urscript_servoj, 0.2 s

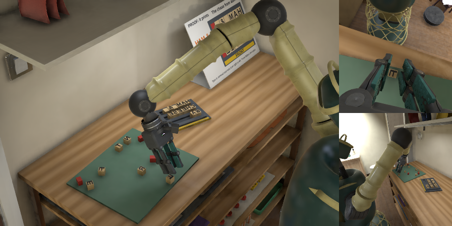R joints 139 10 47 101 -13 -77 54, 561 86 81, -49 5 -87, 11 99 0, 26. Torso joints 367. Base. Camera -11 1078 1150, 41 -69 -60, -86 -51 0
servoj([2.4321, 0.1666, 0.8249, 1.7614, -0.2247, -1.3356, 0.9437])
rq_move(196)
set_torso([0.367])
set_base([0.000, 0.000, 0.0000])

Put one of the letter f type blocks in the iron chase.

servoj([2.4246, 0.1615, 0.8211, 1.7645, -0.2269, -1.3234, 0.9419])
rq_move(187)
set_base([0.000, 0.000, -0.0002])
